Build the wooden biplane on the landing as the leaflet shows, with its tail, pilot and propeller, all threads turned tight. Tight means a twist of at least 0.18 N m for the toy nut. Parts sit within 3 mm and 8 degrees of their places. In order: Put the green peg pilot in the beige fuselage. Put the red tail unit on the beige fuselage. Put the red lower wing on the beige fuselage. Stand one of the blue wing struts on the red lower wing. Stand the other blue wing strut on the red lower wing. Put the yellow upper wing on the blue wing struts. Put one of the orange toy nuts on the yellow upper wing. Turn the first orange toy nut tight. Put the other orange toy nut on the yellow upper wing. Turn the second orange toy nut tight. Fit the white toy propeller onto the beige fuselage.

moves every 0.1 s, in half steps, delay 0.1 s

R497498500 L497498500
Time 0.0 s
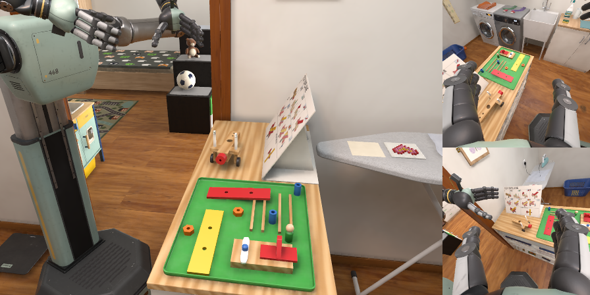C528 R425533491583540538531523408126t500425645i523574647m500574647r477574647e330542411 L463549537523548415403506478126t500576645i523426647m500426647r477426647e447555659

B500498503
B502494511
B504487522
B505481533
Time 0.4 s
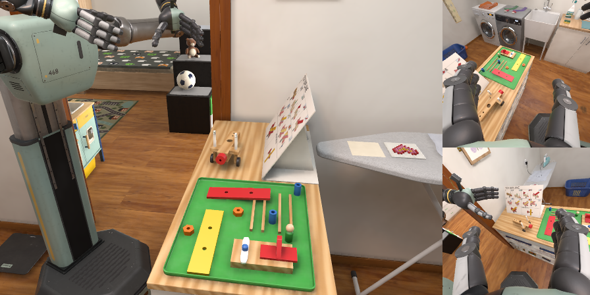C528 R426532492583540540533523408126t500425645i523574647m500574647r477574647e332542410 L463549538524548416403506475126t500576645i523426647m500426647r477426647e446555659

B507475542
L494498497 B509471551
B510466560
R497500500 B511463566
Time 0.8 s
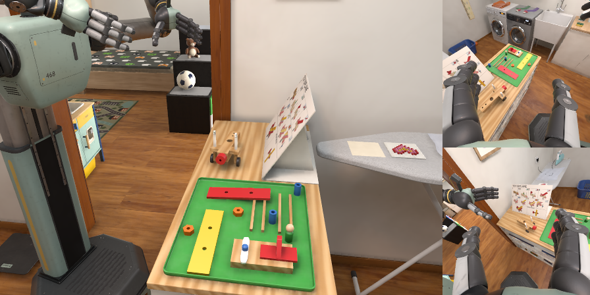C528 R432533492576540551545523414126t500425645i523574647m500574647r477574647e347542399 L461549544536548420408506462126t500576645i523426647m500426647r477426647e430556661

B513459572
B514457576
B514456577
B515456578
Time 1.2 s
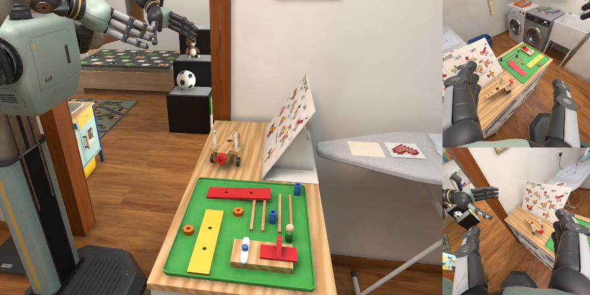C528 R440533496563540566563523426126t500425645i523574647m500574647r477574647e378542387 L458549552553548430418506442126t500576645i523426647m500426647r477426647e401555660

B515457576
B514458574
B513459572
B511463565
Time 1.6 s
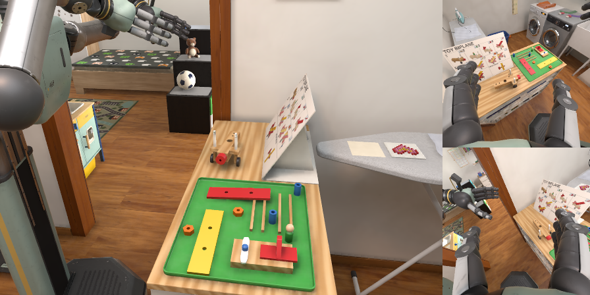C528 R448533501546540579579523443126t500425645i523574647m500574647r477574647e414542381 L453550560567548444434506425126t500576645i523426647m500426647r477426647e372555652

B510467559
B508471551
B507477541
B505483531
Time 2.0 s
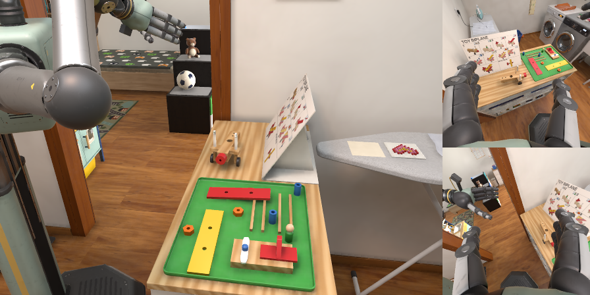C528 R453533505532540586587523457126t500425645i523574647m500574647r477574647e441542382 L447549565576548456447506415126t500576645i523426647m500426647r477426647e351555641

B503488521
hold
hold
hold
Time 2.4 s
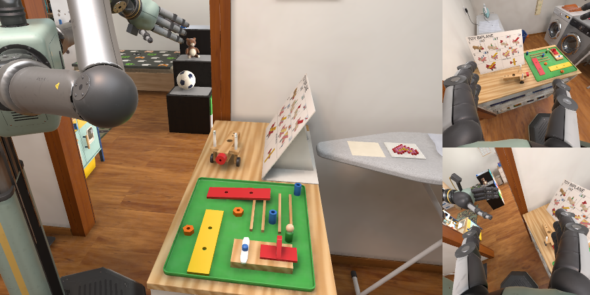C528 R455533507527540587589523461126t500425645i523574647m500574647r477574647e451542383 L446549566578548460452506413126t500576645i523426647m500426647r477426647e344555636

hold
hold
hold
hold
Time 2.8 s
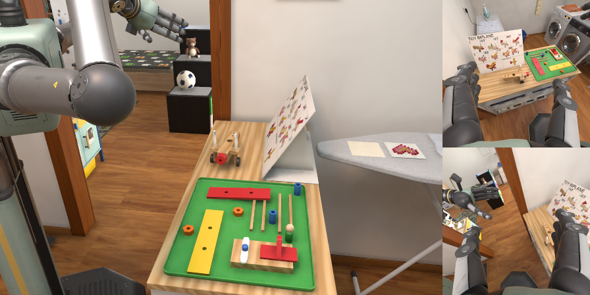C528 R454533508528540587589523461126t500425645i523574647m500574647r477574647e450542383 L445550567578548460452506413126t500576645i523426647m500426647r477426647e344555636

L497498497
hold
hold
hold
Ri500504499r500504499
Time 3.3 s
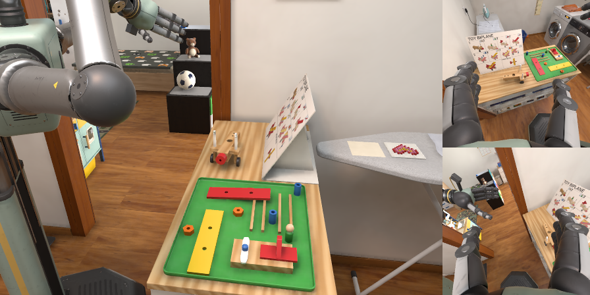C528 R454533508528540587589523461126t500425645i523574647m500574647r477574647e450542383 L446549566578548460452506413126t500576645i523426647m500426647r477426647e344555636

Ri500512494r500512494
Ri500518490r500518490
Ri500517490r500517490
Ri500514491r500514491
Ri500511492r500511492
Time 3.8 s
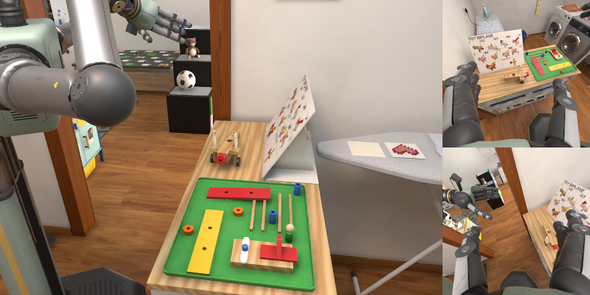C528 R454533508528540587589523461126t500425645i523590639m500574647r477590639e450542383 L446549566578548460452506413126t500576645i523426647m500426647r477426647e345555636

Ri500509493r500509493
hold
Rt500501500m500499500
R505504490498508513500t500505500m500496500
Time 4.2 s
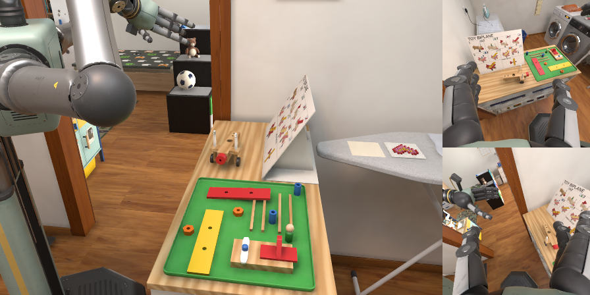C528 R454533508528540587589523461126t500424645i523602630m500574647r477602630e450542383 L446549566578548460452506413126t500576645i523426647m500426647r477426647e345555636

R515512481497520530500t500508500m500492500
R525522471497532544500t500510500m500490500
R534530463495544556500t500511500m500490500e486464491
R538534459496554561500t500509500m500490500e472444482
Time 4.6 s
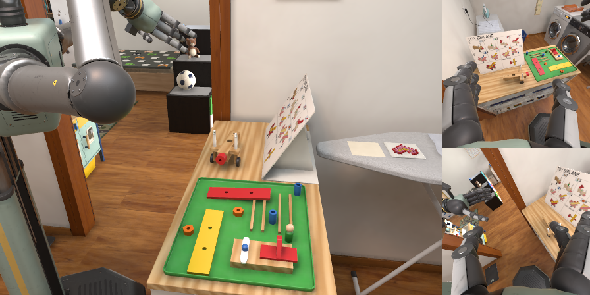C528 R458536504531547582577539449116t500432645i523603629m500565647r477603629e450540383 L446549566578548460452506413126t500576645i523426647m500426647r477426647e345555636

R540534458499560558500t500507499m500490499e470442482
R538538459504564554500t500506499m500489499e473448492
R538540459507568551500t500506500m500489500e476450498
R540542460508572547500t500507500m500489500e479450498
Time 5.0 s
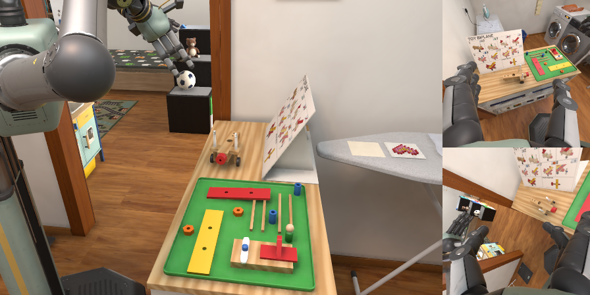C528 R467544495540563567525562426094t500441645i523603629m500553646r477603629e444528380 L445549566578548460452506413126t500576645i523426647m500426647r477426647e344555636

R540544460511574541500t500508500m500489500e479450503
R538546459516576537500t500509500m500489500e479452503
R537546460519576532500t500509500m500488500e480454508
R538548459522576529500t500509500m500488500e485460511
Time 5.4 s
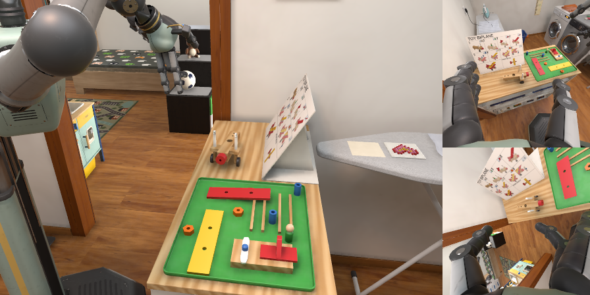C528 R477554485550572548463567436073t500449645i523603629m500540646r477603629e439518379 L446550566578548460452506413126t500576645i523426647m500426647r477426647e345555636

R541550459527578526500t500509500m500495500e490468512
R541550459529578522500t500508500m500495500e502482514
R543552458532578520500t500509500m500496500e506488516
R543554458538576517500t500510500e510500510
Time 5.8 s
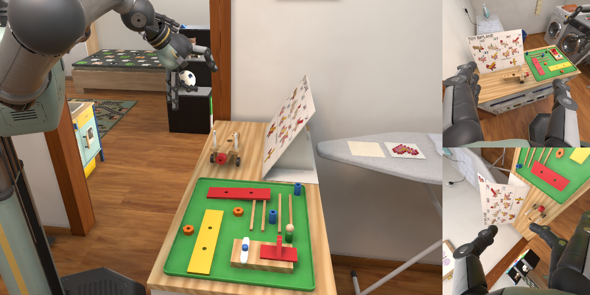C528 R486565476558575530425564483054t500458645i523603629m500530647r477603629e437512381 L446549566578548460452506413126t500576645i523426647m500426647r477426647e345556636

R540554458541576514500m500499500
R538554456542572513500t500506499i500499501m500489498r500499501
R541554456545572513500t500501499i500499500m500499500r500499500
R543554455548572513500t500503500i500499500m500501501r500499500
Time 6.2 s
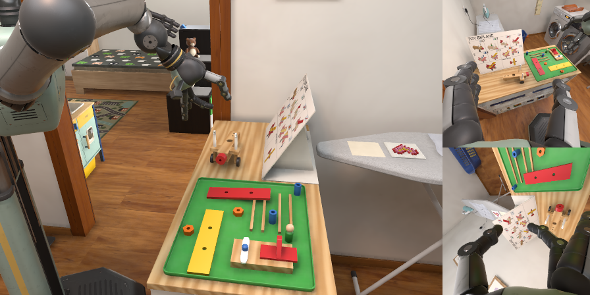C528 R496577466564575518427551545041t500467645i523603629m500526646r477603629e439515382 L446549566578548460452506413126t500576645i523426647m500426647r477426647e344555636

R543554455548568513500t500503500i500501499m500505501r500501499e505538485
R544556454550568513500e501542480
R543554455552566515500e498552474
R543556455553566519500e497552476
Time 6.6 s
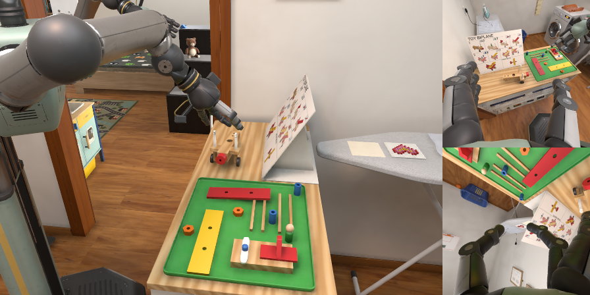C528 R506589457564576512460520589039t500470645i523603629m500527647r477603629e441524378 L446549566578548460452506413126t500576645i523426647m500426647r477426647e344555636

R543554458552564520500e495542480
R544556456552564523500e496536484
R544556456550564524500e498530489
R541554456547564527500
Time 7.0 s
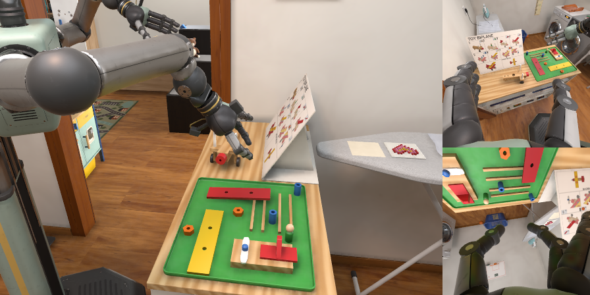C528 R516602447558581512509479597039t500471645i523603629m500527647r477603629e440533374 L446549566578548460452506413126t500576645i523426647m500426647r477426647e345555636

R540554458547564530500
R541554462544564533500
R541554462538564535500
R541554462535566538500
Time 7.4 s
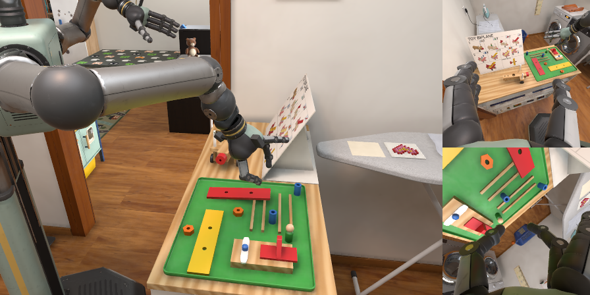C528 R525615438546588516559457568039t500471645i523603629m500527647r477603629e441539374 L446549566578548460452506413126t500576645i523426647m500426647r477426647e345555636

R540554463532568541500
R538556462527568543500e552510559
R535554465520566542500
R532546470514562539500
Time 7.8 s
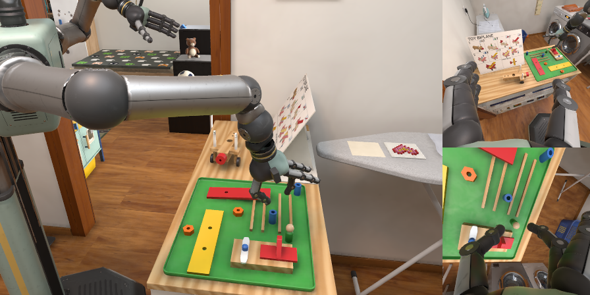C528 R534628430526595519594471518039t500471645i523603629m500527647r477603629e450542383 L446549566578548460452506413126t500576645i523426647m500426647r477426647e345555636

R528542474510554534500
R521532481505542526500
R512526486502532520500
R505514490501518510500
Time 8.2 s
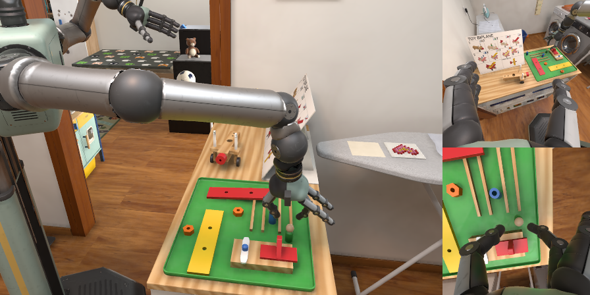C528 R541637424509598520597496476039t500471645i523603629m500527647r477603629e461547400 L446550566578548460452506413126t500576645i523426647m500426647r477426647e344555636

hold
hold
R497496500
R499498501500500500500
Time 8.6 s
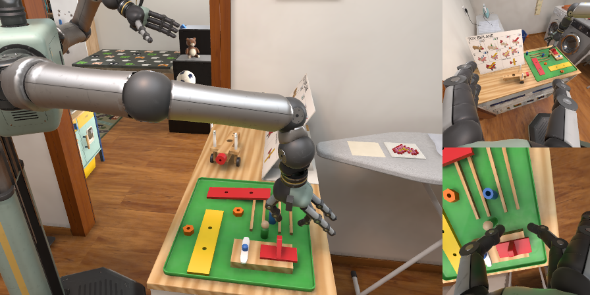C528 R541639423506598520595500468039t500471645i523603629m500527647r477603629e463550404 L446549566578548460452506413126t500576645i523426647m500426647r477426647e344555636

R499498501
R490494501500498500500
R474482505499490499500
R456476508499482499500
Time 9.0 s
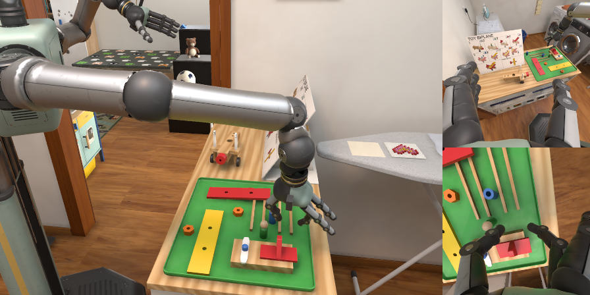C528 R541639424506598520595500469039t500471645i523603629m500527647r477603629e463549404 L446550566578548460452506413126t500576645i523426647m500426647r477426647e344555636

R440482512500478500500
R439494513500478500500
R453506511500482500500
R470510509501488501500
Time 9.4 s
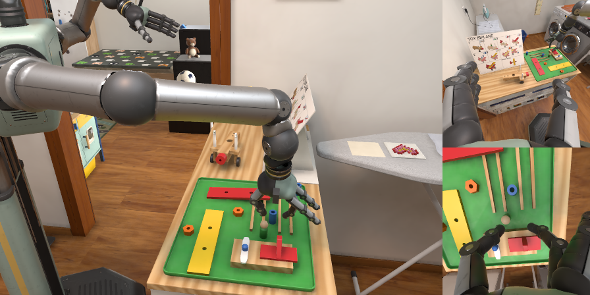C528 R530636426504598520599500483039t500471645i523603629m500527647r477603629e457546393 L445549566578548460452506413126t500576645i523426647m500426647r477426647e344555636

R486506505501494501500
hold
hold
hold
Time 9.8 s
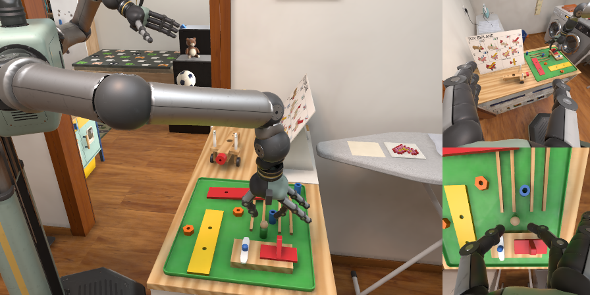C528 R526638427502598520599500489039t500471645i523603629m500527647r477603629e456547390 L446550566578548460452506413126t500576645i523426647m500426647r477426647e344555636

hold
hold
R496498498
Re501492501
hold
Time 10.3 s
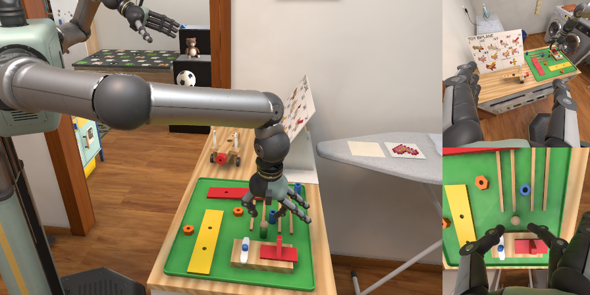C528 R526638427502598521599501489039t500471645i523603629m500527647r477603629e456547390 L446549566578548460452506413126t500576645i523426647m500426647r477426647e344555636

R497496500
hold
hold
R497514500
R496532504
